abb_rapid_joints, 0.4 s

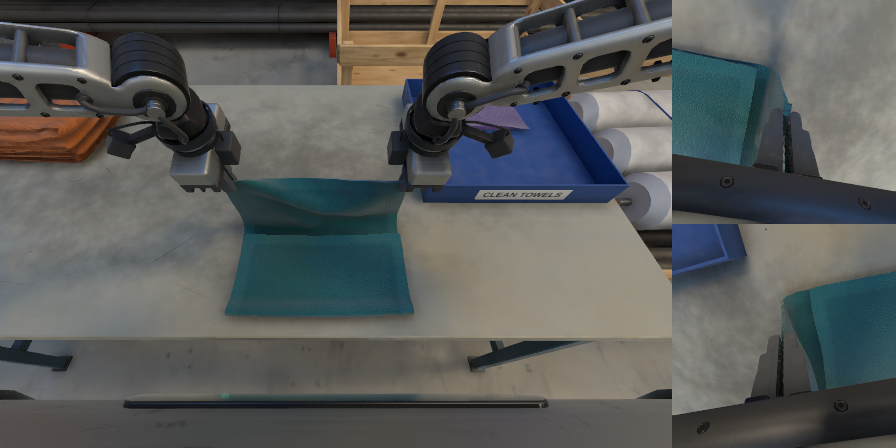R joints 106 33 -119 115 -99 64 -7, 424 -118 978, 21 0 -98, -98 0 -21, 3. L joints 100 48 -112 118 -104 70 -17, 424 179 978, 22 0 -98, 98 1 22, 4. Torso joints 479. Base. Head 0 57. Camera 110 0 1339, 54 0 -84, 0 -100 0
T_ROB_R: MoveAbsJ [106.3,33.3,-119.2,114.9,-98.9,64.1,-7.3], vmax, fine, tool0;
T_ROB_R: g_MoveTo 2.5;
T_ROB_L: MoveAbsJ [99.7,48.0,-111.9,118.2,-103.6,69.9,-16.7], vmax, fine, tool0;
T_ROB_L: g_MoveTo 4.4;
Set_torso [479.3];
Set_base [0.0,0.0,0.0];
Set_head [-0.1,57.3];

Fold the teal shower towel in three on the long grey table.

T_ROB_R: MoveAbsJ [105.0,32.0,-118.4,108.7,-97.4,63.6,-12.1], vmax, fine, tool0;
T_ROB_R: g_MoveTo 0.0;
T_ROB_L: MoveAbsJ [98.8,45.8,-110.9,111.9,-102.1,69.1,-20.8], vmax, fine, tool0;
T_ROB_L: g_MoveTo 2.3;
Set_base [-26.4,0.0,0.0];
Set_head [0.0,57.3];
